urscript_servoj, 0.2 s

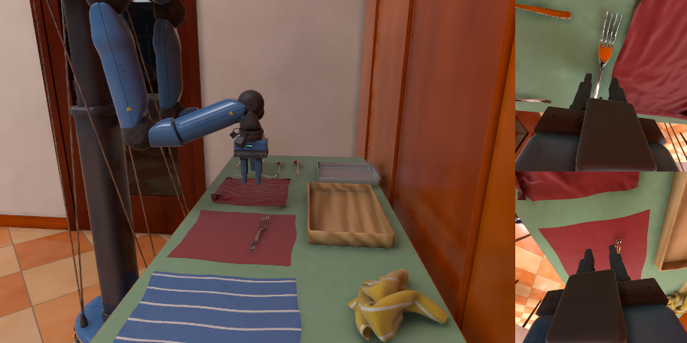R joints -12 1 109 0 -111 -79, 428 -142 124, 0 0 -100, 100 1 0, 30. L joints 10 -9 105 0 -97 -13, 378 268 46, 0 0 -100, -4 -100 0, 34. Torso joints 728. Base. Camera 597 -1183 468, -14 95 -29, 99 14 -1
servoj([-0.2059, 0.0243, 1.9041, 0.0036, -1.9305, -1.3747]) # right
rq_move(173) # right
servoj([0.1755, -0.1497, 1.8384, 0.0030, -1.6890, -0.2186]) # left
rq_move(162) # left
set_torso([0.728])
set_base([0.000, 0.000, 0.0000])

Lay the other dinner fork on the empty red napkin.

servoj([0.1821, -0.1583, 1.7924, 0.0030, -1.6346, -0.2341]) # left
rq_move(179) # left
set_base([0.000, 0.000, 0.0003])
